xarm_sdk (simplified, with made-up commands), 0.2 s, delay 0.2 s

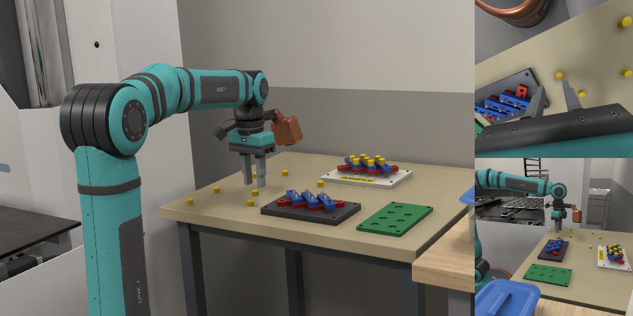R 596 223 64, 0 -1 -100, -5 100 -1, 34. Camera -495 -1001 549, 63 74 -25, 75 -66 -8
arm.set_servo_cartesian([595.9, 222.9, 64.4, -179.5, -0.1, -177.1])
arm.set_gripper_position(259)

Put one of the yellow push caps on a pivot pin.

arm.set_servo_cartesian([589.6, 238.5, 39.5, -180.0, 0.0, -167.9])
arm.set_gripper_position(260)
